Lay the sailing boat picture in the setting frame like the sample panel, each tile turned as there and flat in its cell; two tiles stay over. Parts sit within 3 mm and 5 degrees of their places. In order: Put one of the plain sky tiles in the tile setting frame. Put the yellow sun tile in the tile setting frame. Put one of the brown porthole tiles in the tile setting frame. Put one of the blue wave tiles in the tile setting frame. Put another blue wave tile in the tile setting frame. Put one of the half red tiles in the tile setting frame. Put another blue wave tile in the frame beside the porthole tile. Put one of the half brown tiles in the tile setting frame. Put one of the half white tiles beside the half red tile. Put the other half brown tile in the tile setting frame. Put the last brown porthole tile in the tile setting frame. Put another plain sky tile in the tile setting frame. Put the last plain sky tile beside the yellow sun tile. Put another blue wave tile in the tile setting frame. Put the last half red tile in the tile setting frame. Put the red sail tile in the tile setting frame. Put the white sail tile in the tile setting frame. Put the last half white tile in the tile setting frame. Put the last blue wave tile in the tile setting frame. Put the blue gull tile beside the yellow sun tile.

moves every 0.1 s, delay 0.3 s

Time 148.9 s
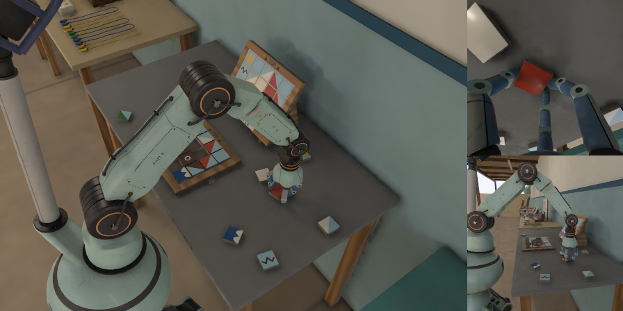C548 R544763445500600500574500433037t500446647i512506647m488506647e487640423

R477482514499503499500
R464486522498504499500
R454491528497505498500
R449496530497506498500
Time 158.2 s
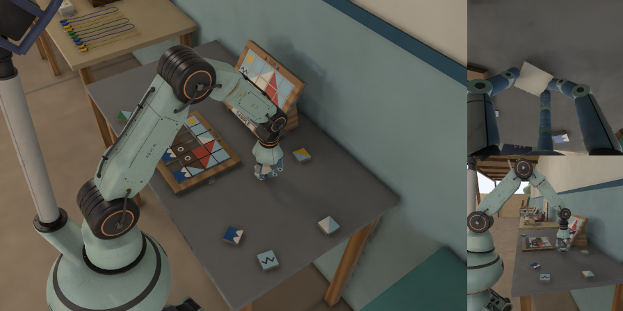C548 R528755462501600500534499406037t500447647i511507646m489507647e475633428

R453499528497495499500
R452499528497495499500
R451500528496495499500
R452500528497495499500
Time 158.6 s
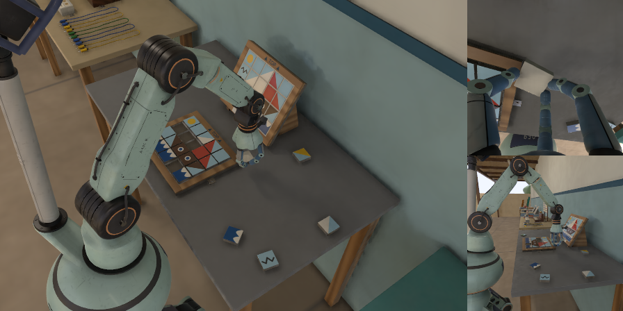C548 R511751472503600495540494408037t500447647i511507646m489507647e465628431

R453501528497495499500
R453502527497495499500
R457503524497495499500
R463503521498496499500
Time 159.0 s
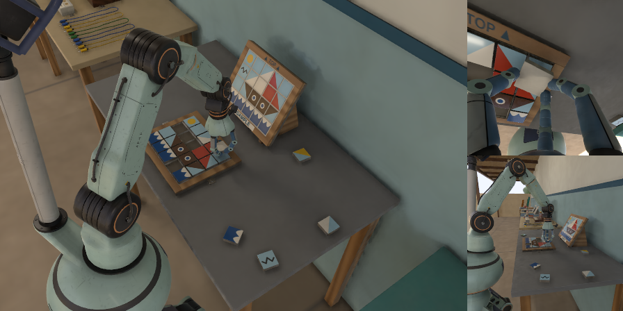C548 R490751484506599490546488412037t500447647i511507646m489507647e455628437

R477503513
R490503506500499500500
R497502502
R499501501
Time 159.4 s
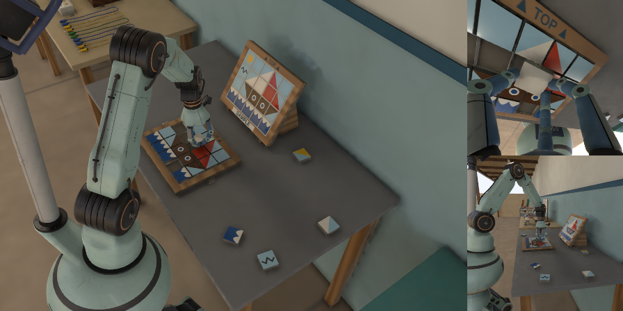C548 R471752495510598486552483416037t500447647i511507646m489507647e448630444

hold
hold
R501503499500500501500
R501506499500501501500
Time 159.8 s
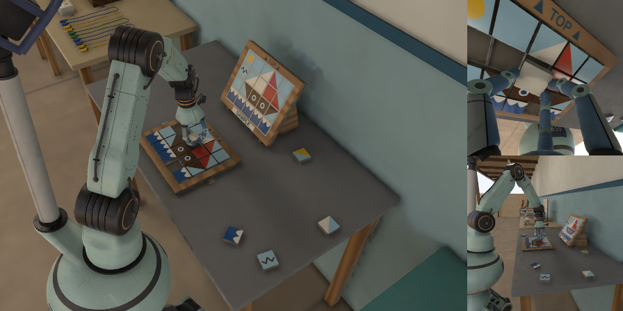C548 R468753497510598486553482417037t500447647i511507646m489507647e446631445

R500509500
R500511500
R500509500
R500506500
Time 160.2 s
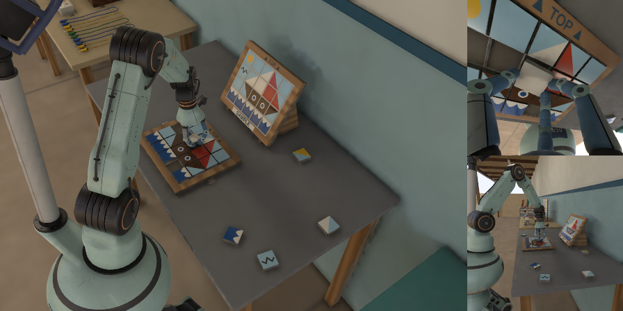C548 R468755496509599486552483416037t500447647i511507646m489507647e447631446

hold
hold
hold
Rt500484499i505503500m494503500
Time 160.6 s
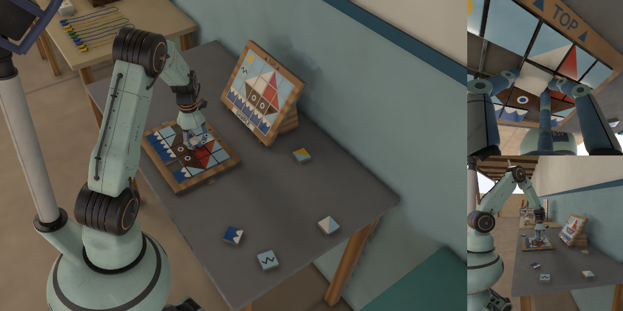C548 R468758496509598485552483416037t500447647i511507646m489507647e448633448

Rt500479497i508505499m492505499
R500500500t500476495
Rt500493499i503502501m497502501
Rt500506502i499499501m501499501
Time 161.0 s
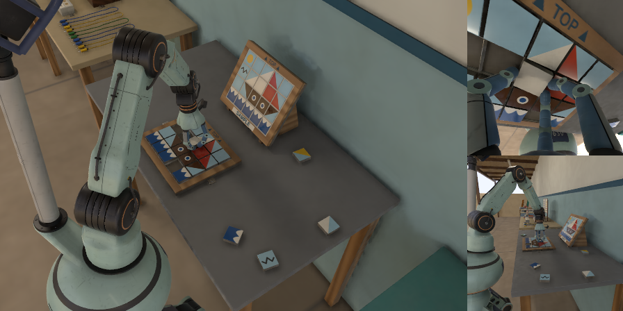C548 R468758496509599486552483416044t500440647i513507646m487508646e448633448

Rt500511503i497498501m503498501
Rt500508502m503498500
Rt500504501
Rt500502500m501499500
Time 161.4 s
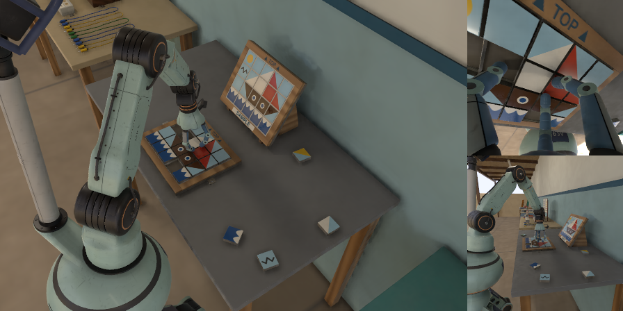C548 R468758496509599486552483416058t500430646i517510646m483511647e448633448

hold
hold
R501488499
R502477498
R503482496500501500500
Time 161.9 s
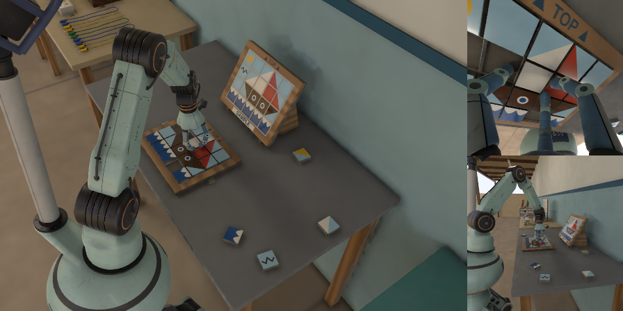C548 R468758496509599486552483416050t500436647i515509646m485509647e448633448

R507491494500504501500
R519496486501509501500
R532497475501514500500
R541497467501518500500
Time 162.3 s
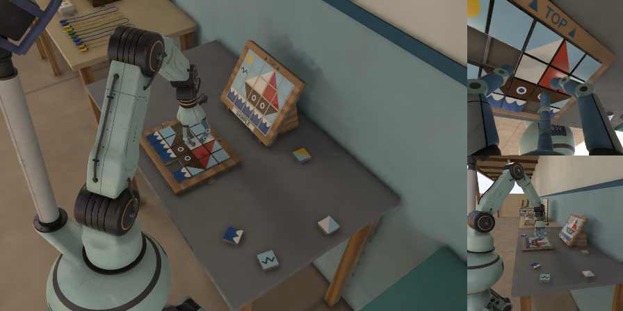C548 R469751495509599486551483416050t500436647i515509646m485509647e447630444

R544498463502520501500
R546500462502520501500
R547500461502521500500
R547500462502521499500
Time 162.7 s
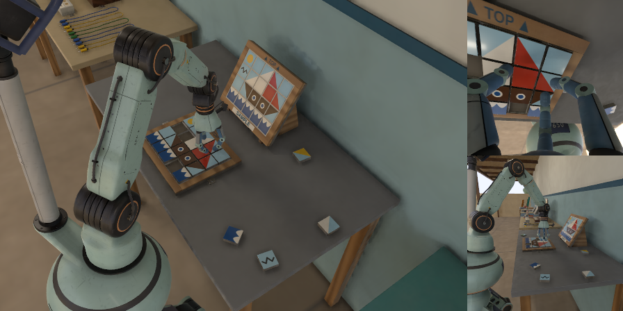C548 R484750484505599486531486406050t500436646i515509646m485509647e452627438

R547500461501521499500
R546500461501520499500
R547500461502520499500
R546500462502520499500
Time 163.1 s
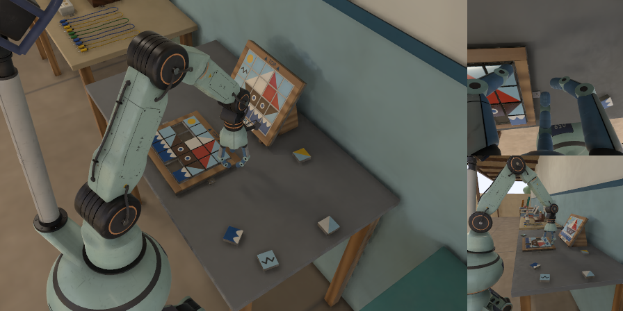C548 R504750466500599490499490401050t500436646i515509646m485509647e461626430

R546500462501521499500
R546500461501521498500
R547500461501521498500
R546501462501520498500
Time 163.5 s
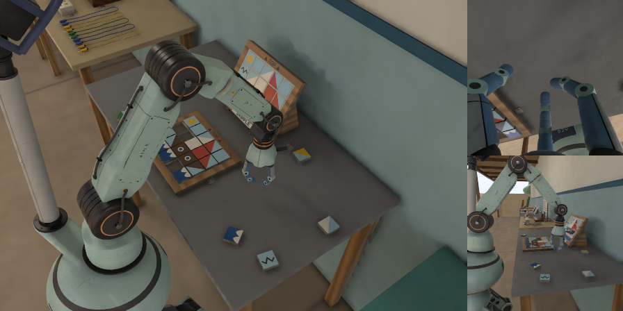C548 R525750449497600493468493405050t500436646i515509646m485509647e470628424

R546501461501520498500
R546503461502521498500
R544505463501520498500
R540508467501518497500
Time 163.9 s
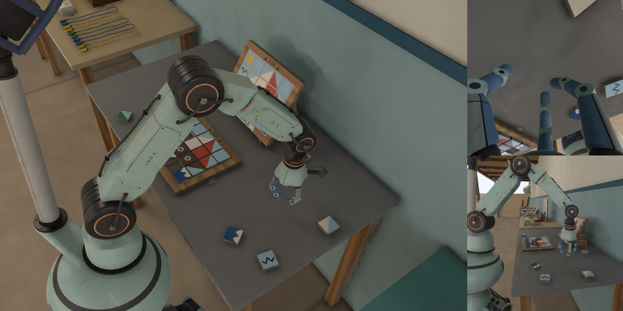C548 R546750432497600497440495420050t500436646i515509646m485509647e481632417

R534512472500515497500
R523513481500510498500
R511512492500504499500
R503507498500502499500
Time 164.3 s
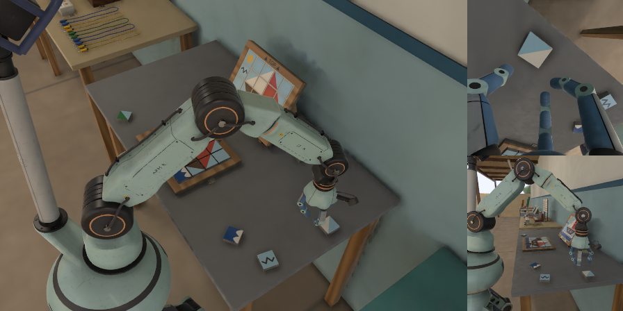C548 R565753416499600500419499441050t500436646i515509646m485509647e493640409

R500502500
hold
hold
R501504504500499500500
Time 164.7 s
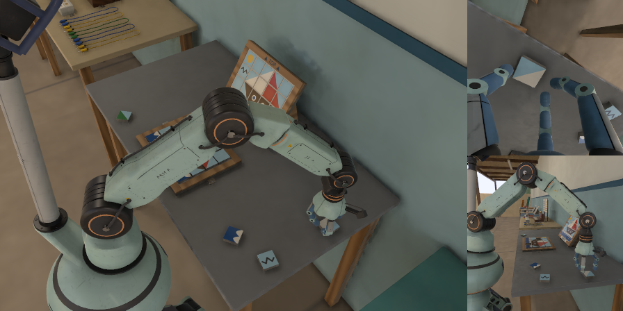C548 R569757413500600500415500447050t500436646i515509646m485509647e498645407

R502508507
R502512505
R501513503
R500511501
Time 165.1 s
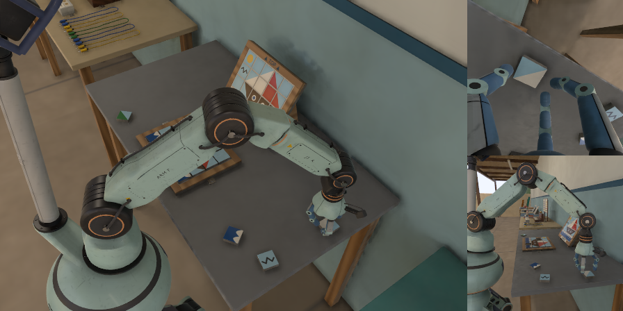C548 R569758414500600500415500447050t500436646i515509646m485509647e498646407

R500508500
R500504500
hold
hold
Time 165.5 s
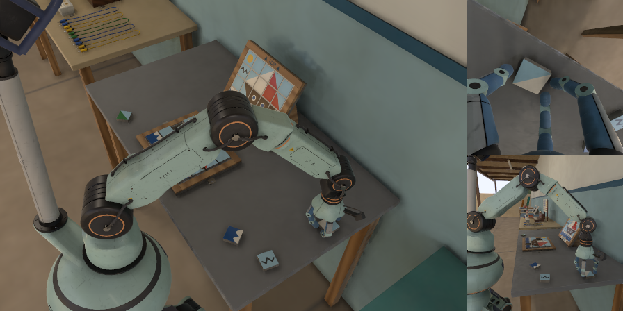C548 R570763415500600500415500447050t500436646i515509646m485509647e500649408

Rt500511500i497498500m503498500
hold
Ri497498500
Rt500504500
Rt500505500i498499500m502499499
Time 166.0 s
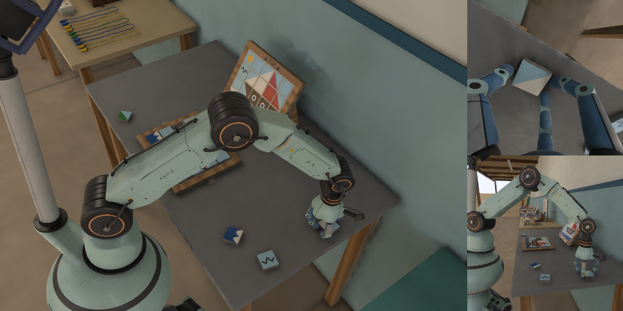C548 R570764415500600500415500447048t500439647i515509646m486509647e501649408

Rt500507500i498498500m503498499
Rt500508500i497497500m503497499
Rt500508500i497496499m503496498
Rt500508500i496495498m503495498
Rm503494497
Ri497494496m503493497
hold
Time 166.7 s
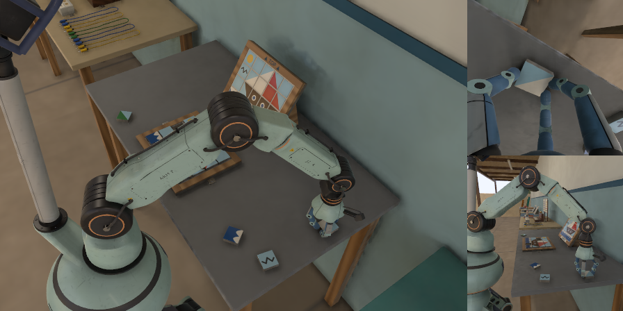C548 R570764415500600500415500447038t500448647i512508648m488508647e501649408

R500499500
R500491500
R500482501
R497478503500498500500
R492478507500496501500
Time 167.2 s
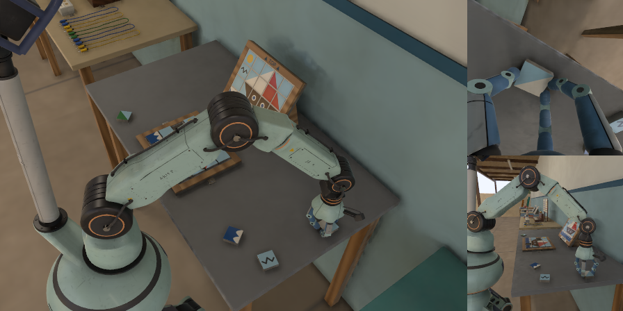C548 R570763415500600500415500447037t500447647i511507646m488507646e501649408

R481482516499492501500
R470486526499488501500
R461492533499484502500
R456496538499482502500
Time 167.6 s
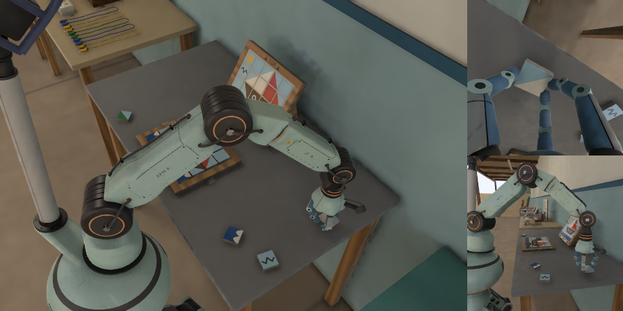C548 R568755416500600500417500444037t500447647i511507646m488507646e497644408

R456498539499482502500
R455499539498481502500
R455500539498480502500
R454500539499481502500
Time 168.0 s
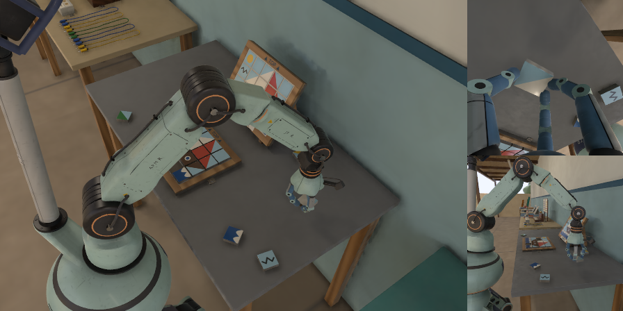C548 R552751430498600498432497427037t500447647i511507646m488507646e486636415

R455500538499482502500
R455499539498481501500
R455499539498481501500
R454500539499481502500
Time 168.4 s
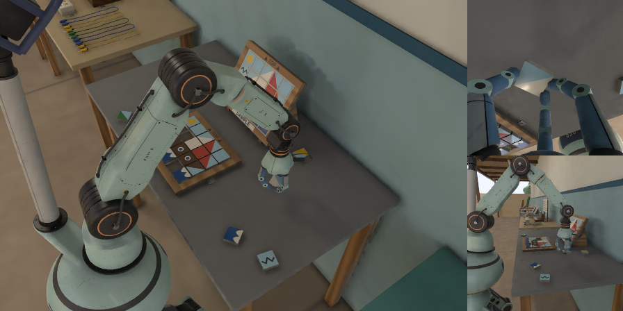C548 R532751447498600494456494410037t500447647i511507646m488507646e475631422

R455500539499481501500
R454500539498481501500
R454500539498482501500
R455500539499482501500
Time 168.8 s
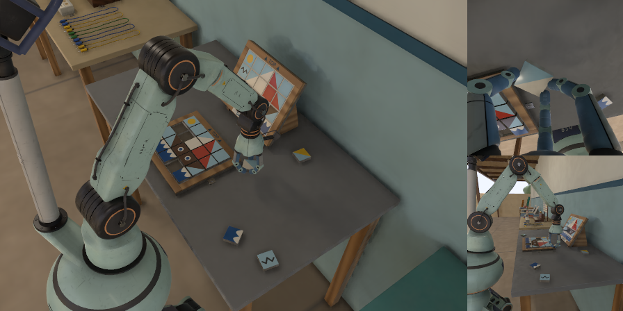C548 R512751464499600490484490402037t500447647i511507646m488507646e466628429

R455500539499481501500
R455500539498481500500
R455501539498482500500
R455502538498482500500
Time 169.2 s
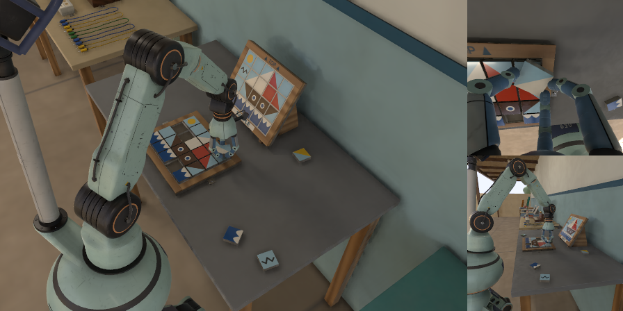C548 R491751482502599487513487402037t500447647i511507646m488507646e457628437

R461503534499484500500
R466504529500486500500
R478504518500491500500
R490503508500495501500
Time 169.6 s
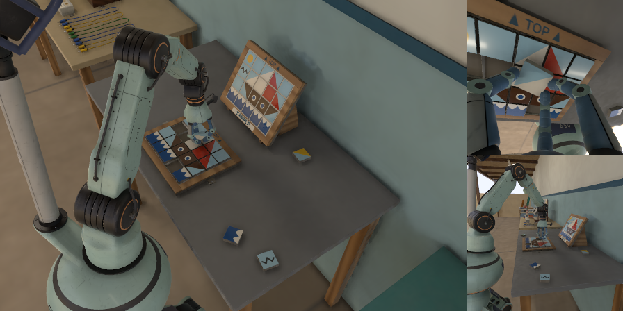C548 R471751498507599485540483410037t500447647i511507646m488507646e448632446

R497502503
hold
hold
hold
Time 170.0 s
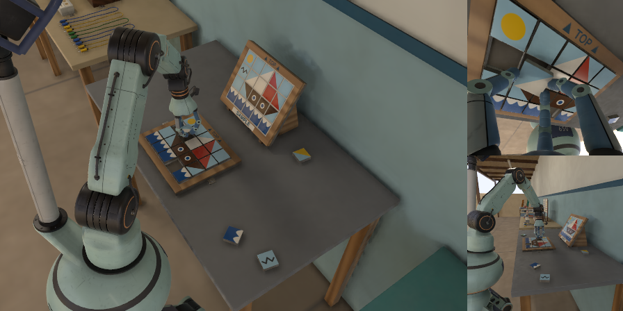C548 R461753507509598485553482417037t500447647i511507646m488507646e444635452

R500503500
R501506500
R501509499
R500510499
R500508500
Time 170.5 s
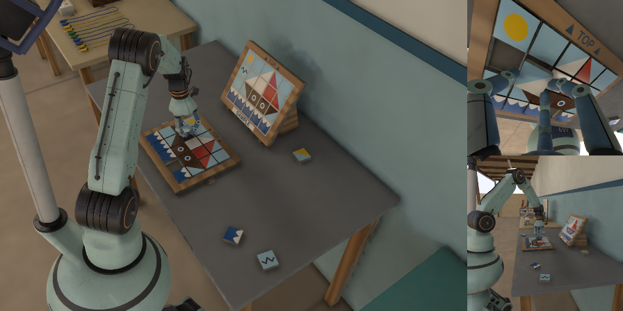C548 R461753507509599485554483417037t500447647i511507646m488507646e444635452

R500506500
R500503500
hold
hold
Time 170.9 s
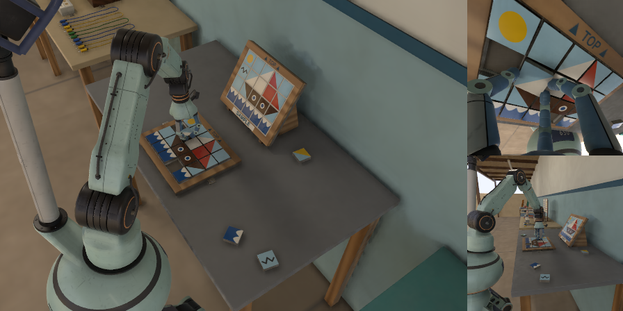C548 R461757507509599485554483417037t500447647i511507646m488507646e444637454

Rt500484499i505503500m494503500
Rt500479497i508505499m492505499
Rt500475495
Rt500494499i503502500m497502500
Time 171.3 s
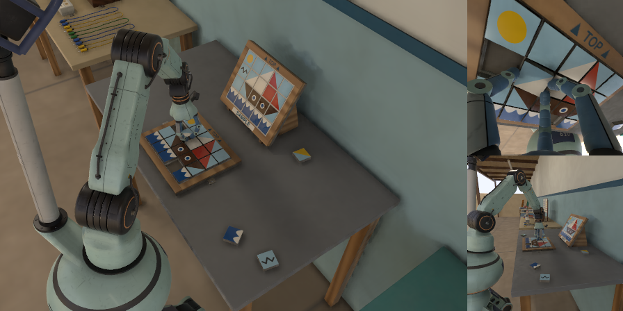C548 R461758507509599485554483417038t500447647i511507646m488506646e445638454

Rt500507502i499499501m502499501
Rt500512503i497498502
Ri497498501
Rm502499500
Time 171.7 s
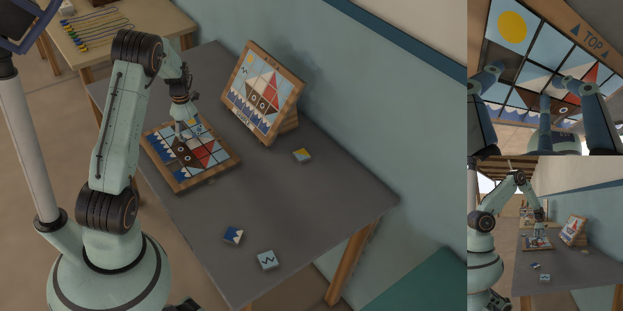C548 R461758507509599485554483417062t500425644i518511645m481511646e445637454

Rt500502500
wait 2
R501488499
R502477498
R502481496
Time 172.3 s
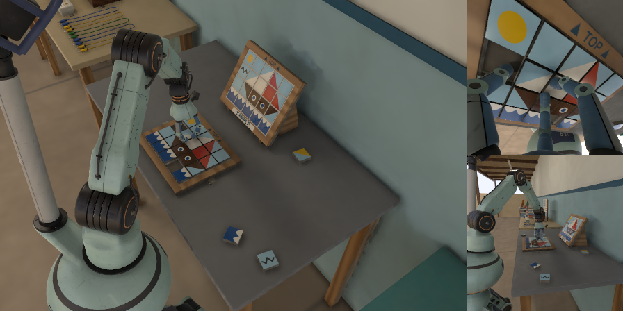C548 R461758507509599485554483417050t500436647i515509646m485509646e445637454

R503491492500498500500
R509496479501496500500
R515497465501494501500
R520497455502492502500
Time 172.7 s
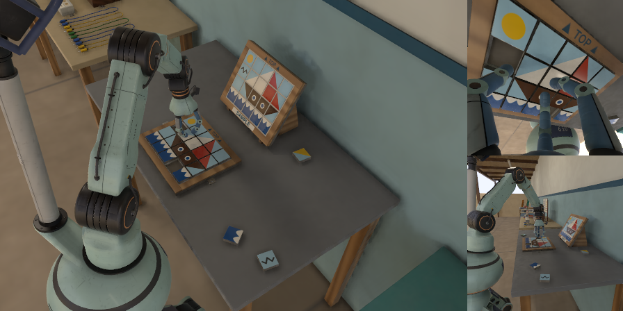C548 R462751506509599486554483417050t500437647i515509646m485509646e444634450

R522498450502492502500
R523499449501492501500
R523500447501491501500
R523500448501491501500
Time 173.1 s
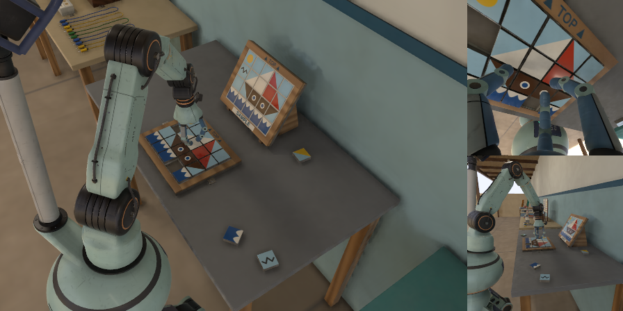C548 R468750492508599489561486422050t500437647i515509646m485509646e446627440

R524499448501491501500
R523499448501491502500
R523499448501491502500
R524500448501491501500
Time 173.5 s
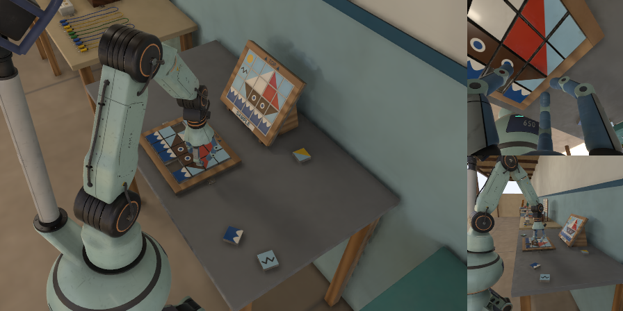C548 R478750469507599493571490431050t500437647i515509646m485509646e448620426

R524500448500491501500
R524500448500491502500
R524500447500491502500
R524502447500492501500
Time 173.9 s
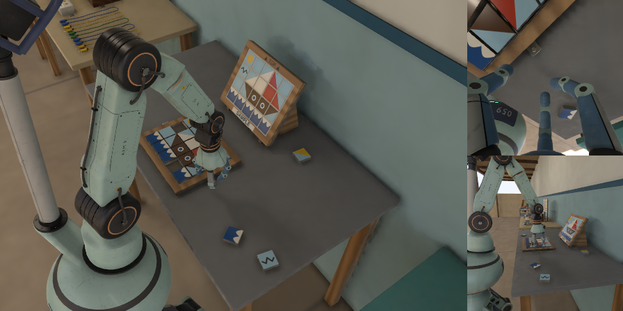C548 R489750446505600497581494441050t500437647i515509646m485509646e449616415

R523505449500492501500
R522509453500492502500
R519512461499493502500
R512513475499495501500
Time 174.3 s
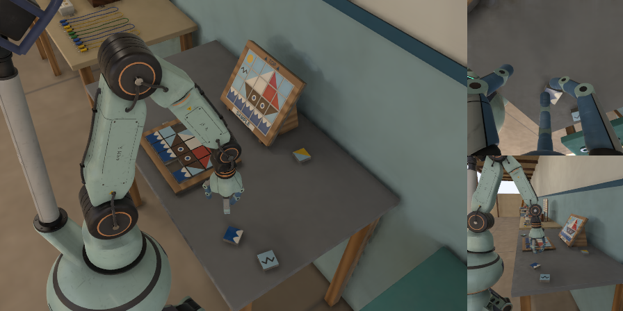C548 R499750423502600499588498452050t500437647i515509646m485509646e452615408

R506512487
R502507496
R501502499
hold
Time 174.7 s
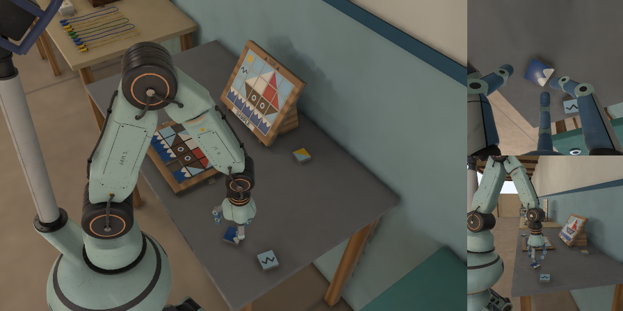C548 R506755407500600501592501462050t500437647i515509646m485509646e462618405

hold
R503505501
R504510502500499500500
R504513501
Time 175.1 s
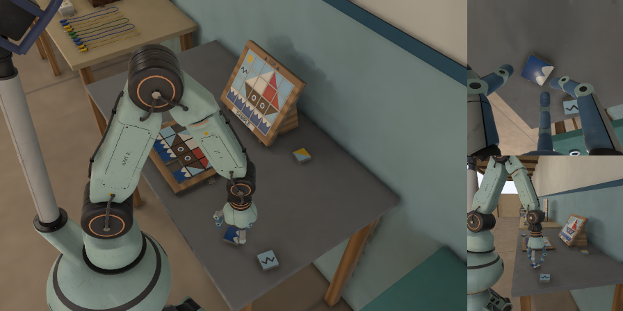C548 R507757405500600500593500462050t500437647i515509646m485509646e464619405

R502514500
R500512500
R500509500
hold
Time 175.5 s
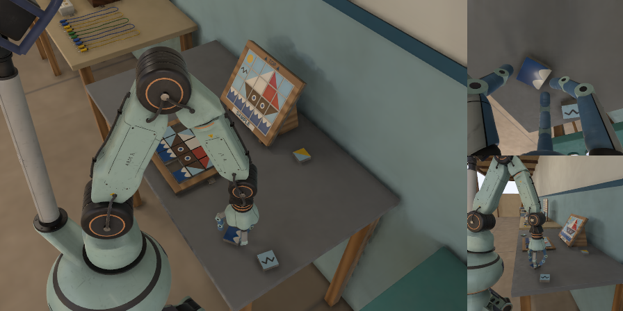C548 R508760406500600500593500463050t500437647i515509646m485509646e468621406

R500501500
hold
hold
Rt500511500i497498500m503498500
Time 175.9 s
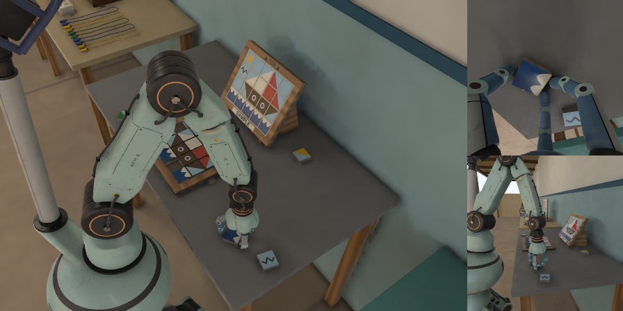C548 R508764406500600500593500463050t500437647i515509646m485509646e472623406

hold
hold
Rt500504500
Rt500505500i498499500m502499500
Rt500507500i497498500m503498500
